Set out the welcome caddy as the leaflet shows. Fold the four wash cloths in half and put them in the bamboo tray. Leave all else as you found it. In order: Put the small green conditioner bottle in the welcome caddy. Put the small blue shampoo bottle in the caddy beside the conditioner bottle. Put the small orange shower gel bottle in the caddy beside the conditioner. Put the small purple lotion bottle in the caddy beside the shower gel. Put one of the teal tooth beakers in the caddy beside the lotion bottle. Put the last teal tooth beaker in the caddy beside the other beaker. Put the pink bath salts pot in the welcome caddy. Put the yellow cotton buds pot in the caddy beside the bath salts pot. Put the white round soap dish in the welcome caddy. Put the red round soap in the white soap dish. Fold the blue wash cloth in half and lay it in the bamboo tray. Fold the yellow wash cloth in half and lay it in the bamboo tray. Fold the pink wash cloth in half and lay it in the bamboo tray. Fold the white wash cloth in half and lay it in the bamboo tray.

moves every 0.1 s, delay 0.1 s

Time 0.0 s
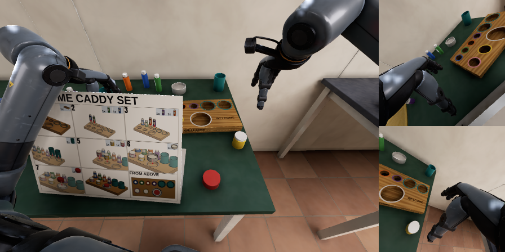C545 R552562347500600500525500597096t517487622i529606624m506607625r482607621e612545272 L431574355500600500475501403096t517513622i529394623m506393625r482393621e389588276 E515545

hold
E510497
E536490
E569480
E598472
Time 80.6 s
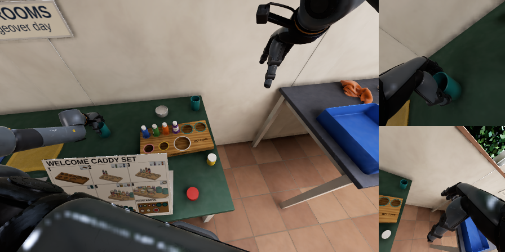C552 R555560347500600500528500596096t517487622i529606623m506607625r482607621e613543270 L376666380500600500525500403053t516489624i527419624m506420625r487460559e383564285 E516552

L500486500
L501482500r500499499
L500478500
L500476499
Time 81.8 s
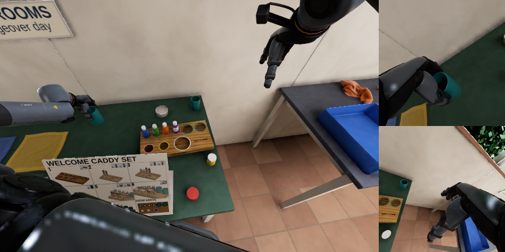C552 R555560347500600500528500596096t517487622i529606623m506607625r482607621e613543271 L382635381500600500525500403053t516489624i527419624m506420625r487458557e382538281 E516552

L545496503500501500500
R501500500 L547498502
L546498502
L545498501500501500500
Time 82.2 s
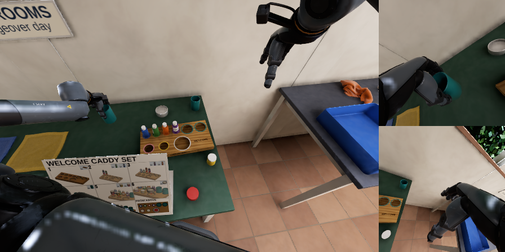C552 R555560347500600500528500596096t517487622i529606623m506607625r482607621e613543270 L399634381500600500524500403053t516489624i527419624m506420625r487458557e382539282 E516552

L545498501
L545498501e504512512
R499500500 L546498501
L546498502500501500500
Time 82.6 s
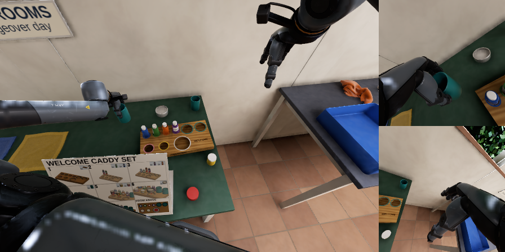C552 R555560347500600500528500596096t517487622i529606623m506607625r482607621e614543270 L418633382500600500524500403053t516489624i527419624m506420625r487458557e383544286 E516552

L546498501
L545498501500501499500
L545498501
L545498502500501500500
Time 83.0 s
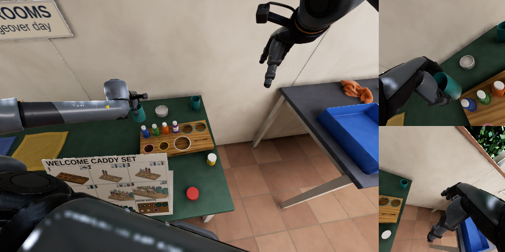C552 R555560347500600500528500596096t517487622i529606623m506607625r482607621e613543271 L440632383500600500523500403053t516489624i527419624m506420625r487458557e387555294 E516552

L546498502
L546498502e519519522
L546498501
L545497501500501500500
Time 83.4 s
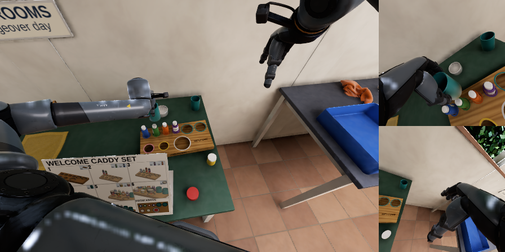C552 R555560347500600500528500596096t517487622i529606623m506607625r482607621e613543270 L457632383500600500522500402053t516489624i527419624m506420625r487458557e393562300 E516552

L545498501
L545498501
L546498501500501500500e530515520
L546497502e532511520
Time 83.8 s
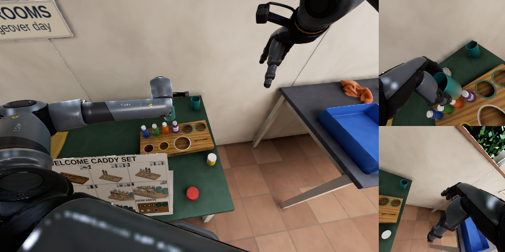C552 R555560347500600500528500596096t517487622i529606623m506607625r482607621e613543271 L477631384500600499521499402053t516489624i527419624m506420625r487458557e404570309 E516552

L544499502e532510518
L541502501e531510515
L531510500501501500500
R500499499 L517520500
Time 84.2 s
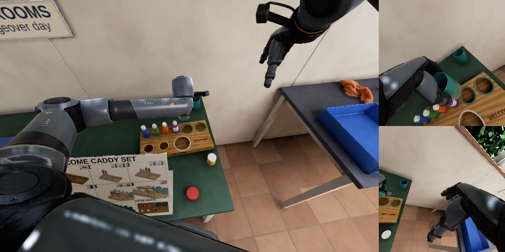C552 R555560347500600500528500596096t517487622i529606623m506607625r482607621e613543270 L496632385500600500520500402053t516489624i527419624m506420625r487458557e420576318 E516552

L506527499t502488499r500499499
L500529499
L498528499
L498527499
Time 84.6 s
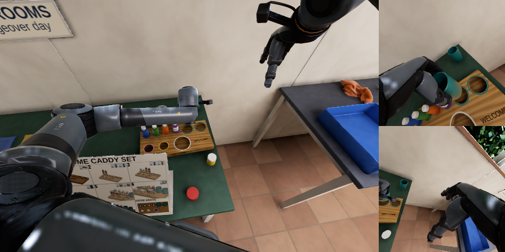C552 R555560347500600500528500596096t517487622i529606623m506607625r482607621e613543270 L498645384500600500520500402053t517489624i527419624m506420625r486457556e423582317 E516552

L499523499e504506498
L499520499
L499516500
L500515499
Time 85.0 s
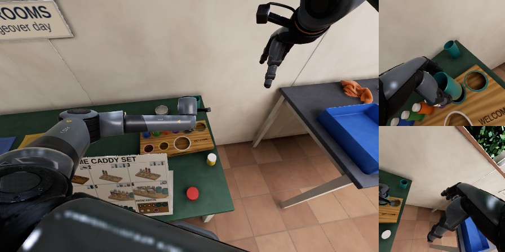C552 R555560347500600500528500596096t517487622i529606623m506607625r482607621e613543270 L497654384500600500520500402053t518489624i527419624m506420625r486457556e424585316 E516552

L500509499
L500504500t499487499
L500500500
hold
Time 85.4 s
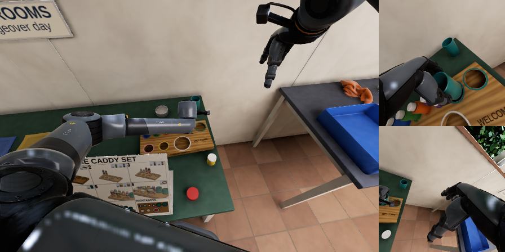C552 R555560347500600500528500596096t517487622i529606623m506607625r482607621e613543270 L497657384500600500520500402053t517489624i527419624m506420625r486457556e425586315 E516552

hold
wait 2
L499499499
hold
hold
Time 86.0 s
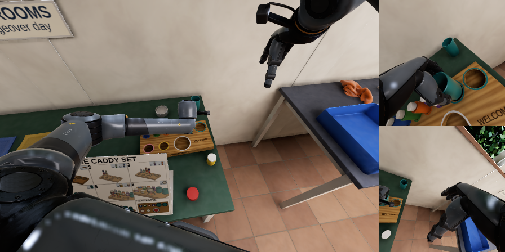C552 R555560347500600500528500596096t517487622i529606623m506607625r482607621e613543270 L497657384500600500520500402053t516489624i527419624m506420625r486457556e425586315 E516552

hold
L500501499500500501500
L500503499500500502500
L500504499
L500503500
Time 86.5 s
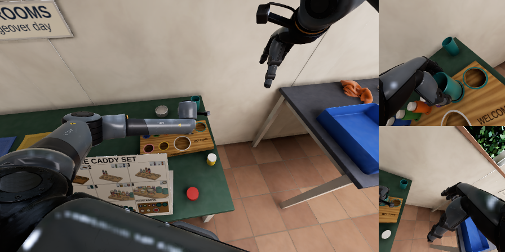C552 R555560347500600500528500596096t517487622i529606623m506607625r482607621e613543270 L497657384498600500520500402053t516489624i527419624m506420625r486457556e426586315 E516552

L500503500
L500504500
L499505499
L500506499
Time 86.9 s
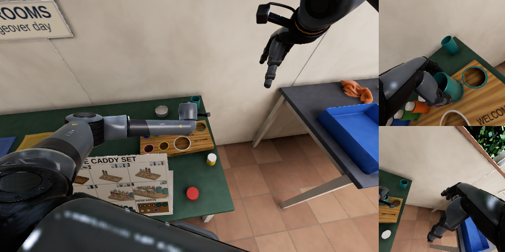C552 R555560347500600500528500596096t517487622i529606623m506607625r482607621e613543270 L497659384498600500520501402053t516489624i527419624m506420625r486457556e426587315 E516552

L500507500t502488499
L500507500
L500505500
hold
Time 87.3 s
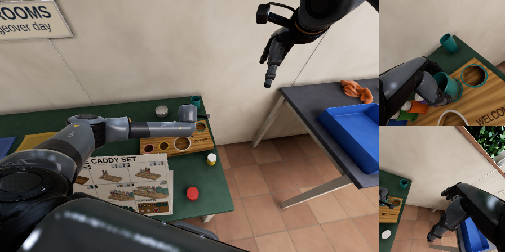C552 R555560347500600500528500596096t517487622i529606623m506607625r482607621e613543270 L497663384498600500520500402053t517489624i527419624m506420625r486457556e427589314 E516552

L500500500
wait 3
Lt500487499
L500500499
hold
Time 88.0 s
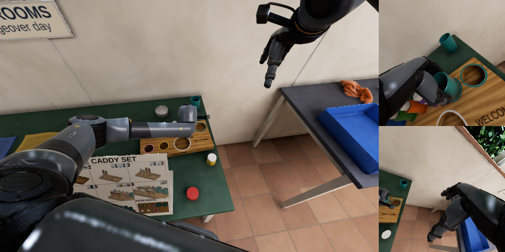C552 R555560347500600500528500596096t517487622i529606623m506607625r482607621e613543270 L497663384498600500520501402053t517489624i527419624m506420625r486457556e427589314 E516552

hold
L500500500
hold
Lt500491499i500504500m500506499
Lt500497500i500501500m500502500
Lt500501500i500499500m500499500
Lt500501500i500499500m500499500
Lt500501500i500498500m500498500
Lt500502500i500497500m500498500
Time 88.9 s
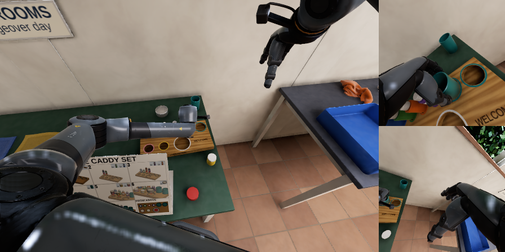C552 R555560347500600500528500596096t517487622i529606623m506607625r482607621e613543270 L497663384498600500520501402057t517491624i527418625m506418625r486457556e427589314 E516552

Lt500505500i501494500m500493500r500501502
Lt500510500i501490500m500488500r500501505
Li501491500r500501505
L500500500t500505500r500501505
Lr500501505
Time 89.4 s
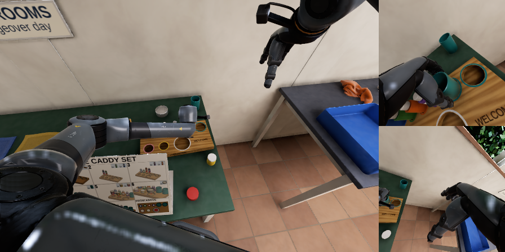C552 R555560347500600500528500596096t517487622i529606623m506607625r482607621e613543270 L497663384498600500520501402077t517501624i528407625m506407625r487458561e427589314 E516552

Lr500501505
hold
hold
L500492500
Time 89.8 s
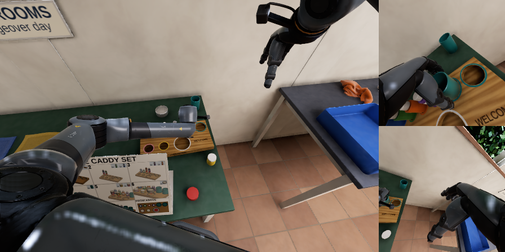C552 R555560347500600500528500596096t517487622i529606623m506607625r482607621e613543270 L497663384498600500520501402079t516501624i528406625m506406625r487459566e427589314 E516552

L500484500i500499500m500499500
L500476500e494489505
L500471500t500501500i500499500e493487506
L500469500e493487505
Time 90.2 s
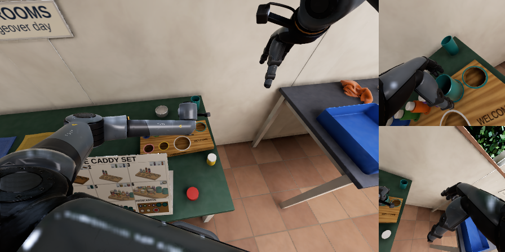C552 R555560347500600500528500596096t517487622i529606623m506607625r482607621e613543270 L497655384498600500520501402080t516501624i528405625m506405625r487459566e425585316 E516552

L501470500
L500474500
L500480500
L500489500
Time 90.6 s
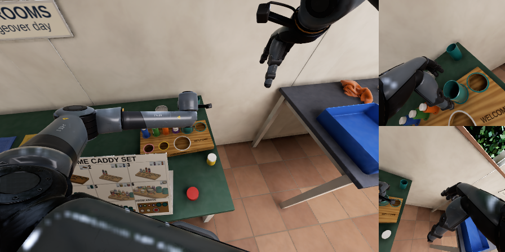C552 R555560347500600500528500596096t517487622i529606623m506607625r482607621e613543270 L497643384498600500520501402081t516502624i528405625m506405625r487459566e422581317 E516552

hold
hold
hold
B500500499
R501500499 L498500500 B500500498
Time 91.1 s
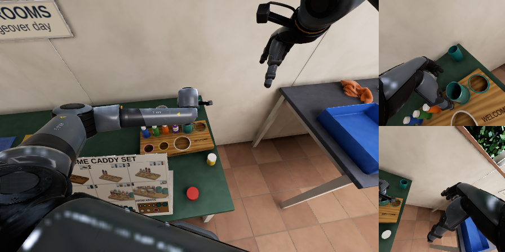C552 R555560347500600500528500596096t517487622i529606623m506607625r482607621e613543270 L497642384498600500520501402081t516502624i528405625m506405625r487459566e422580317 E516552

R502500499 L497500500500499500500 B500500495
R504500498500501500500 L497500499 B500500493
R505500498 L496500499 B500500490
R505500497500501500500 L494499500500499500500 B500500489
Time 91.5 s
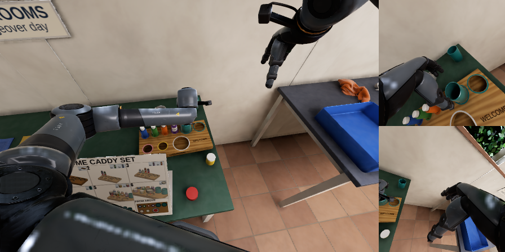C552 R556560346500600500529500596096t517487622i529606623m506607625r482607621e614543269 L496642384498600500521501402081t516502624i528405625m506405625r487459566e421580317 E516552

R504500497500501500500 L491499500500498500500 B500500487
R504500498500501500500 L488500499500498500500 B500500486
R503500498500501500500 L486501499500498500500 B500500484
R503500498500501500500 L484500499500497500500 B500500482
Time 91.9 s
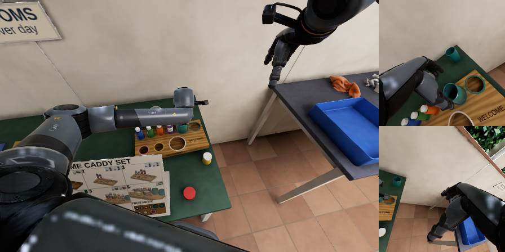C552 R558560346500600500530500595096t517487622i529606623m506607625r482607621e614543269 L492642384498600500523501403081t516502624i528405625m506405625r487459566e419580315 E516552

R503500498 L483499499500497500500e489494497 B500500480
R504500498500501500500 L481500499500497501500 B500500479
L479500499500496501500 B500500479
R502499499 L477500498500495500500 B500500478
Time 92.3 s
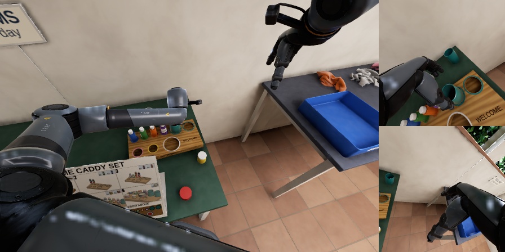C552 R559560345500600500531500595096t517487622i529606623m506607625r482607621e615543267 L483642384498600500528501404081t516502624i528405625m506405625r487459566e413578313 E516552

R501499499 L476500497500496500500 B500500477
R501500499 L475500497500496500500 B500500476
R501500499 L475500496500495500500 B500500476
R501500499500501500500 L474500496500495500500 B500500476
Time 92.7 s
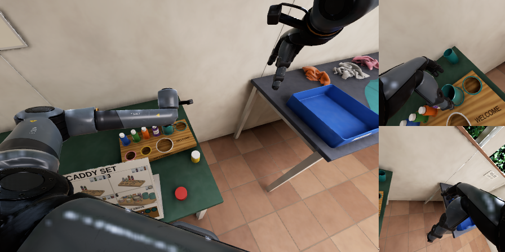C552 R560560345500600500531500595096t517487622i529606623m506607625r482607621e616543267 L472642382498600500535501406081t516502624i528405625m506405625r487459566e406576309 E516552

R501500499 L474500495500496500500 B500500476
L474500495499495500500e485489491 B500500476
L474499494500495500500 B500500476
L474500494500495500500 B500500477
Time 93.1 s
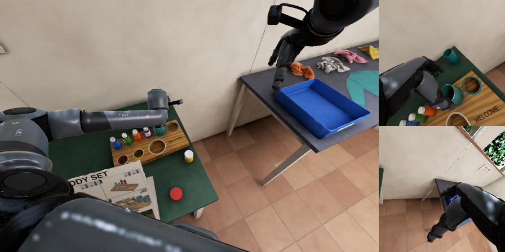C552 R560560345500600500532500595096t517487622i529606623m506607625r482607621e616543267 L462642381498600500541501409081t516502624i528405625m506405625r487459566e400573305 E516552

R499500500 L474500493500495500500 B500500478
R498499501500499500500 L475499494500496500500 B500500479
L476500493500496500500 B500500480
R498500501 L477500493499496500500 B500500482
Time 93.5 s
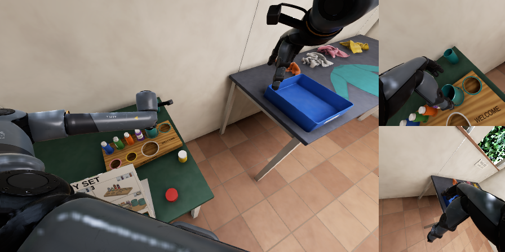C552 R560560345500600500531500595096t517487622i529606623m506607625r482607621e616543267 L450642377498600500547501412081t516502624i528405625m506405625r487459566e394568300 E516552

R497500501 L479500493499496501500 B500500483
R497500501500499500500 L480500494500496501500 B500500485
R497500501 L482500494500496500500 B500500486
R497500502 L484500494500497500500 B500500488
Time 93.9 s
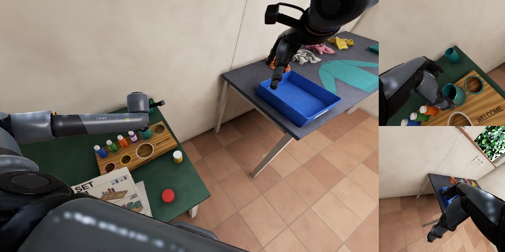C552 R558560345500600500530500595096t517487622i529606623m506607625r482607621e615543268 L441642375498600499552501415081t516502624i528405625m506405625r487459566e390565296 E516552

R497500502 L486500494500498500500 B500500490
R496500502500499500500 L487500495500498500500 B500500492
R496500502 L489500496500498500500 B500500495
R496500502500499500500 L491500496500498500500 B500500497
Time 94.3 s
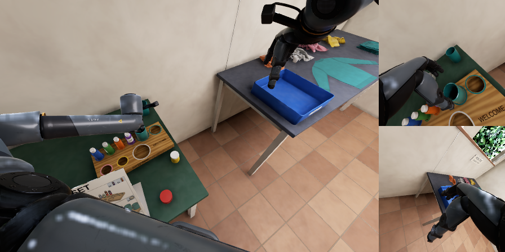C552 R557560346500600500529500596096t517487622i529606623m506607625r482607621e614543269 L436642373498600500555501416081t516502624i528405625m506405625r487459566e387562293 E516552

R495500502500499500500 L493500497
R496500501500499500500 L495500498500499500500
R497499501 L496500499
R498499501 L497500499
